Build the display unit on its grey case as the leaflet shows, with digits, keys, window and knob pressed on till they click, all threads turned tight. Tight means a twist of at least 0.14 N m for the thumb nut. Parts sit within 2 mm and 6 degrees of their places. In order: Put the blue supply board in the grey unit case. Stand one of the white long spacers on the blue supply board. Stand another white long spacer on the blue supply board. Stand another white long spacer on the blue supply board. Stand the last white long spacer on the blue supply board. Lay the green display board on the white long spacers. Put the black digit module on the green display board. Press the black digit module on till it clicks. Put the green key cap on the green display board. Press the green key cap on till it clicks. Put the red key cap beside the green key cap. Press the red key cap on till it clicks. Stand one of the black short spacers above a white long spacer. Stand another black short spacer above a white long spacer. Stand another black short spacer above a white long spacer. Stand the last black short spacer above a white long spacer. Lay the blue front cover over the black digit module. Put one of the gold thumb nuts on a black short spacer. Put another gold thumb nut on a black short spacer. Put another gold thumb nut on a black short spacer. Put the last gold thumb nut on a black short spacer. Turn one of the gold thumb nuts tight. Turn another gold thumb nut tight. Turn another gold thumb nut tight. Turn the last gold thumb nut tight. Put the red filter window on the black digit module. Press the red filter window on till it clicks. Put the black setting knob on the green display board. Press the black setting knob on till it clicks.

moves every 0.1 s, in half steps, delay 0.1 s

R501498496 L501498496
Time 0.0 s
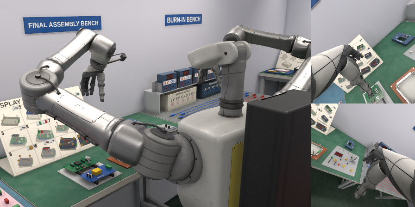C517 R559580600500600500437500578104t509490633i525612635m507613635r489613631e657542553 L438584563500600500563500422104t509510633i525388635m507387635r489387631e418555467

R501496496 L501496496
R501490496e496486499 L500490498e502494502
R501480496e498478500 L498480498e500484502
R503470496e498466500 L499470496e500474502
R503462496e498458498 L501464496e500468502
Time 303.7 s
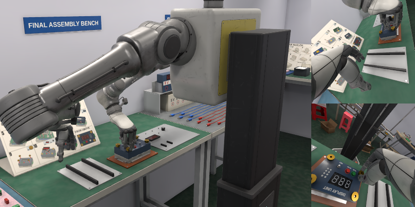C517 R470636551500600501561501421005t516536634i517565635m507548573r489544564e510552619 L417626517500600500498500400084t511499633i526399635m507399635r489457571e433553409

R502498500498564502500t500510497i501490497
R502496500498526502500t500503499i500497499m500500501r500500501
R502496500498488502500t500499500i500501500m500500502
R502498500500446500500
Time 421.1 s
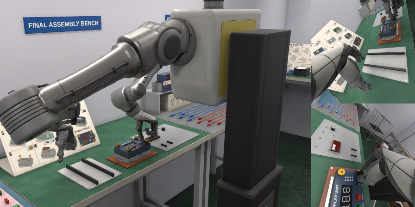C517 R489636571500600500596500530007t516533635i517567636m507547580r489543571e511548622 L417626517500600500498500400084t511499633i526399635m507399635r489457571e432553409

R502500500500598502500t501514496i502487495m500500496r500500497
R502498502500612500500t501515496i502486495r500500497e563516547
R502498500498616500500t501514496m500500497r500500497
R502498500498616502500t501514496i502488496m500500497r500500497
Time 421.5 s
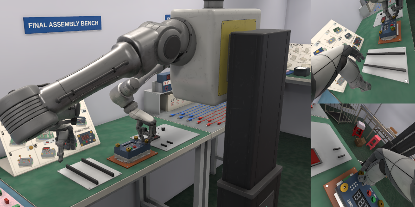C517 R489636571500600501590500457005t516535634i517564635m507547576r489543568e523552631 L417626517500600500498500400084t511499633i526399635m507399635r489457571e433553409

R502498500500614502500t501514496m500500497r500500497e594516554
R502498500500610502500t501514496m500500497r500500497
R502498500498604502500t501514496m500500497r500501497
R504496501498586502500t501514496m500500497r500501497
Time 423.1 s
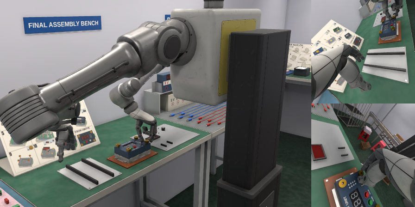C517 R489636571500600499600500502011t515531634i517569635m507547574r489543567e517550627 L417626517500600500498500400084t511499633i526399635m507399635r489457571e433553409

R502498500502436500500t501505500
R504498501502482500500t501505500i500498500
R504500501502528500500t500504498i500495498
R502500502500570500500t501510497i502490497m500500497r500500497
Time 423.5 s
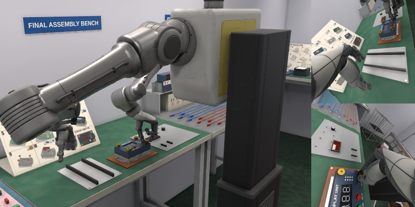C517 R489636571500600500594500534007t516534635i517567636m507547580r489544571e510548622 L417626517500600500498500400084t511499633i526399635m507399635r489457571e433553409

R502498502500598500500t501514495i502487495e548514538
R502498502500614500500t501514496i502488496m500500497r500500497
R504498501498616500500t501513496i502488496m500500497r500500497
R504498501498616502500t501513496m500500497r500500497e586518555
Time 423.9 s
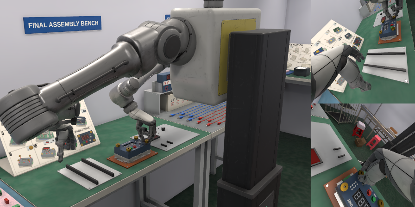C517 R489636571500600501591500458005t516535634i517565635m507548576r489544567e523552631 L417626517500600500498500400084t511499633i526399635m507399635r489457571e433553409

R504498499498616502500t501514496m500500497r500500497
R502498498498612502500t501514496m500500497r500501497
R502496500498604502500t501514496m500500497r500501497
R502498500498588502500t501514496m500500497r500501497
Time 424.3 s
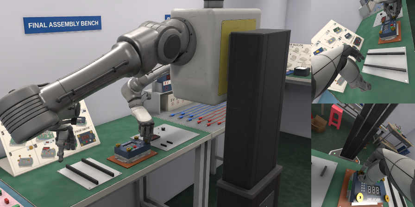C517 R489636571500600501543501410005t516536634i518565635m507548573r489544564e537554639 L417626517500600500498500400084t511499633i526399635m507399635r489457571e433553409

R504498501498564500500t501510497i501492497r500500499e562508520
R504498499498522500500t500503499i500497499m500500501r500500501
R502498498500482502500t500499500i500501500m500500502
R502496498500440502500
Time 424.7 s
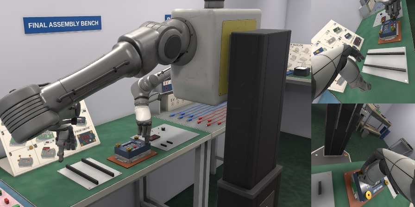C517 R489636571500600500515500401007t516534634i517566635m507548572r489545563e548556643 L417626517500600500498500400084t511499633i526399635m507399635r489457571e433553409

R504496499500412500500t500499500
R502496500500392500500i500501500
R502498500500384500500t500499500
R502498500502380498500e394478442
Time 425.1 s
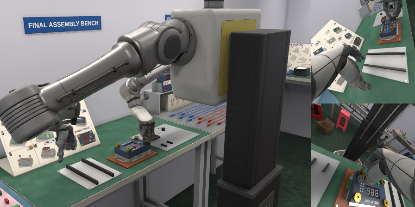C517 R489636571499600499568500427009t516533634i518568635m507548572r489545563e535554638 L417626517500600500498500400084t511499633i526399635m507399635r489457571e432553409

R502498498502380498500m500500501r500499501
R502498500502380500500t500498500i500501500m500500502r500499503
R504500501502386500500t501502500i499502500m499499508r500499508e430478446
R504500501504406501500t501505500
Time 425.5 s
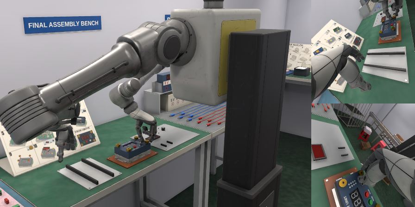C517 R489636571499600499600501503010t515532634i518569635m507548574r489544565e517550627 L417626517500600500498500400084t511499633i526399635m507399635r489457571e432553409

R502500500504438501500i499502500
R504498501502482500500t500501500i499500500
R504498501500526500500t500504498i500495499m500500499r500500499
R504498501500570500500t501510497i501490498m500500497r500500497
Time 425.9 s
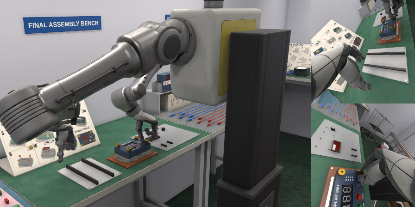C517 R489636571500600500594500534009t516534635i516571635m506547580r489543571e510547621 L417626516500600500498500400084t511499633i526399635m507399635r489457571e433553409

R502498500500598500500t501514496i502487497m500500496r500500497
R502498500500612500500t501513496m500500496r500500497
R504498501498616500500t501513496i501490497m500500497r500500497e574518553
R504498501498616502500t501513496i501489497m500500497r500500497
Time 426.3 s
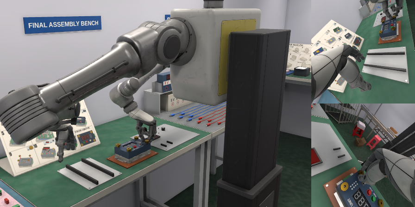C517 R489636571500600501594500467004t516537634i517566635m507547576r489543567e519551628 L417626517500600500498500400084t511499633i526399635m507399635r489457571e433553409

R504498501498614502500t501514496m500500497r500500497
R502498498498612502500t501514496m500500497r500501497
R502498498498606500500t501514496m500500497r500501497
R502498498498586502500t501514496m500500497e582510530
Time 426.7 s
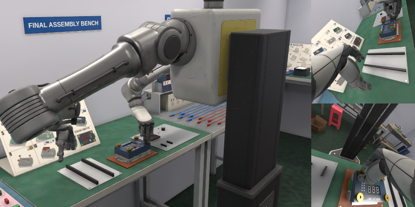C517 R489636571500600501542501409004t516536634i517566635m507547572r489544563e538554639 L417626517500600500498500400084t511499633i526399635m507399635r489457571e433553409

R502500498498564502500t501514496m500501497r500501498
R502500498498536502500t501514496
Rt501514496m500501498r500501499
R502500498500502502500t501514495m500501499r500502499
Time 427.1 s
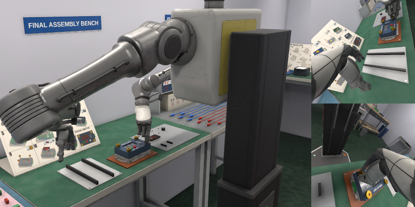C517 R489636571500600500505500400004t516536634i517566635m507548569r489545561e550556643 L417626517500600500498500400084t511499633i526399635m507399635r489457571e433553409

Rt501515495
Rt501514496
R504498499500498500500t501510497i501493498
R504498499500486500500t500503499i500498499
R502498498500468500500t500499500i500501500
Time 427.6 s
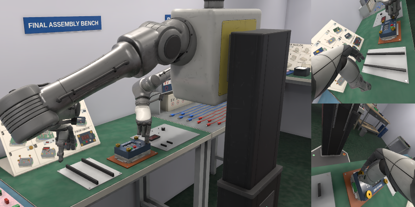C517 R489636571500600500505500400005t516536634i517566635m507549568r489547560e551556644 L417626517500600500498500400084t511499633i526399635m507399635r489457571e433553409

R502498500500438500500
R502498498500412500500i500501500
R502496500502392500500t500499500
R502496500502384500500t500499500i500502500
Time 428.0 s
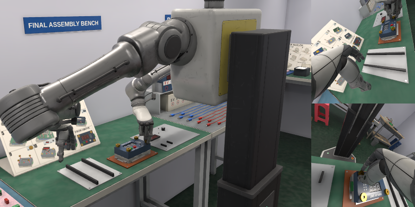C517 R489636571499600500544500410008t516534634i517568635m507549568r489547560e540554640 L417626517500600500498500400084t511499633i526399635m507399635r489457571e433553409

R502498500502380498500t500499500i500501500e394476442
R502498498502380498500t500498500i500501500m500499502r500499502
R502498500502380498500m500500502r500498503
R504500501502386500500t501503500m500499512r500497511
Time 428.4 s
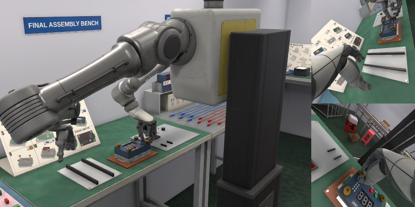C517 R489636571499600499596500472010t516532634i517569635m507548568r489547561e520550630 L417626517500600500498500400084t511499633i526399635m507399635r489457571e433553409

R504500501502408500500t501505500i500497500m500499511
R502500500502438500500t501505500
R502498500502482500500t500500499
R504498501502526500500t500502499i499501500
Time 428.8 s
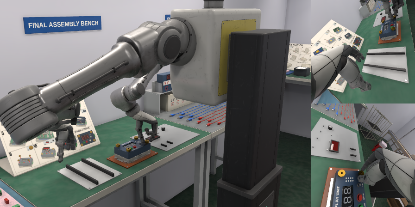C517 R489636571500600499593500536007t516534635i517568635m507547580r489544571e510548622 L417626517500600500498500400084t511499633i526399635m507399635r489457571e433553409

R504498501500570500500t501508498i501496499m500500499r500500499e527508523
R502498500500598500500t501513497i501490497m500500497r500500497
R502498500500612500500t502516496i502487496m500500496r500500497
R504498501500614500500t501514496r500500497
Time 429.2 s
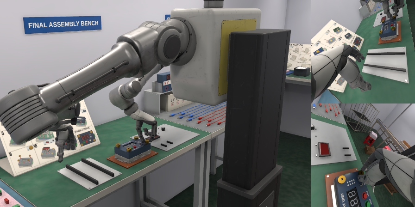C517 R489636571500600500600500497005t516536634i517567635m507547579r489544570e515549626 L417626517500600500498500400084t511499633i526399635m507399635r489457571e433553409

R502498500498616502500t501514496m500500497r500500497e586518555
R502498500498614502500t501514496m500500497r500500497
R502498500498612502500t501514496m500500497r500500497
R502498500498604502500t501514495m500500497r500501497
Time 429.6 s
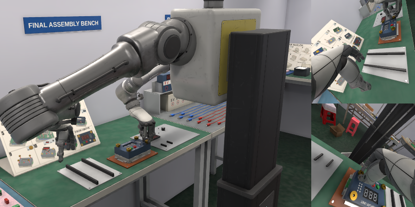C517 R489636571500600501567501425004t516536634i517566635m507547574r489544566e532553637 L417626517500600500498500400084t511499633i526399635m507399635r489457571e433553409

R504498501498588502500t501514495m500500497r500501497
R504498499498562502500t501510497i501492498e562508520
R502498498500522502500t500503499i500498499m500500501r500499501
R502498498500482502500t500499500i500501500m500500502r500499502
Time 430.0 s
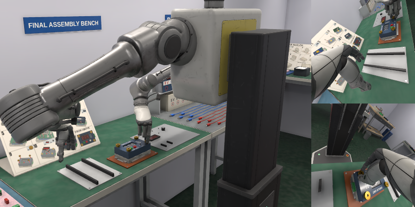C517 R489636571500600500511500401004t516536634i517566635m507547571r489545562e549556643 L417626517500600500498500400084t511499633i526399635m507399635r489457571e433553409

R502498498500440500500
R502498498500412500500t500499500
R502496498500392500500i500501500
R502496498500384500500t500499500i500502500
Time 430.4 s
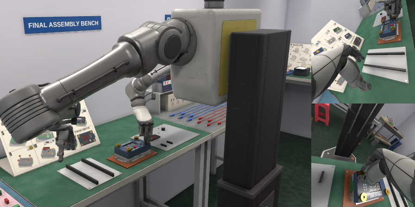C517 R489636571500600500544500410008t516534634i517568635m507547573r489544564e540554640 L417626517500600500498500400084t511499633i526399635m507399635r489457571e432553409

R502498500502380498500t500499500e394478440
R502498500502380500500t500499500i500501500
R502498500502380500500i500499500
R504500501502386500500t500502500i499500500m499500507r500499507
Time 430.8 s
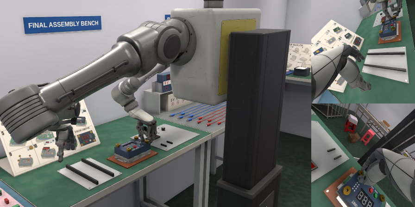C517 R489636571499600499596500472009t516533634i517570635m507547573r489544564e520550630 L417626517500600500498500400084t511499633i526399635m507399635r489457571e433553409

R504500501504406501500t501505500i500497500
R502500500502438500500r500500505e462484469
R502498500502482500500t500499500m500500502
R504498501502526500500t500502499i499500500
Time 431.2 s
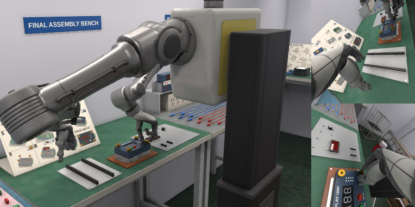C517 R489636571500600499593501536007t516535635i517568635m506547579r489543571e510547622 L417626517500600500498500400084t511499633i526399635m507399635r489457571e433553409

R504498501500570500500t501508498i501494499m500500499r500500499
R502498500500598500500t501514496i501489497m500500496r500500497
R502500500500612500500t502515495i502488496r500500497
R502498500500614500500t501515496i501488496m500500497r500500497e574518553
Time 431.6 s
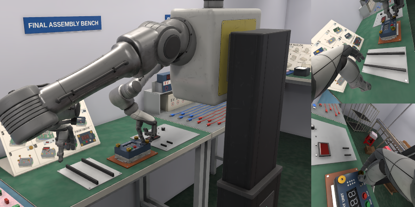C517 R489636571500600500600500497004t516536634i517566635m507547578r489543570e515549626 L417626517500600500498500400084t511499633i526399635m507399635r489457571e433553409

R502498500498616502500t501515496i502488496m500500497r500500497
R502498500498614502500t501515496m500500497r500500497
R504498501498610502500t501515495m500500497r500500497e599514549
R504498501498604502500t501515495m500500497r500501497
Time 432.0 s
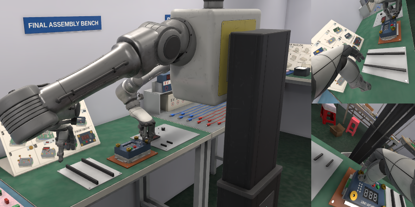C517 R489636571500600501566501425004t516536634i517566635m507547574r489543566e532554637 L417626517500600500498500400084t511499633i526399635m507399635r489457571e433553409

R502498500498588502500t501515495m500500497r500501497
R502498498498562502500t501510497i501492497
R502498498498522502500t500503499i500498499m500500501r500499501
R504498499500482502500t500499500i500501500m500500502r500499502
